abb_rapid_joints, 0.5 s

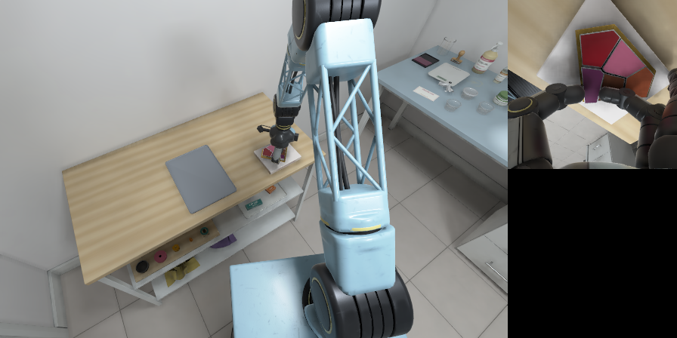R joints -2 44 -3 111 5 26 22, 675 -3 41, 0 0 -100, 89 -45 0, 18, tips 0 -23 158, 30 111 167, 0 19 160, -30 111 167. Torso joints 541. Camera 13 194 882, 58 -7 -81, -13 -99 0
MoveAbsJ [-2.4,43.6,-3.4,110.5,5.2,26.3,22.3], vmax, fine, tool0;
g_MoveTo 18.3;
Set_thumb [0.0,-22.6,158.1];
Set_index [30.3,111.4,167.0];
Set_middle [0.0,19.0,160.2];
Set_ring [-30.3,111.0,167.3];
Set_torso [540.7];

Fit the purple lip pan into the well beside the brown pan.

MoveAbsJ [-2.4,43.8,-3.3,110.4,5.2,26.2,22.3], vmax, fine, tool0;
g_MoveTo 15.9;
Set_thumb [0.0,-22.5,157.6];
Set_index [30.3,111.1,167.3];
Set_middle [0.0,16.8,159.3];
Set_ring [-30.3,111.5,166.5];
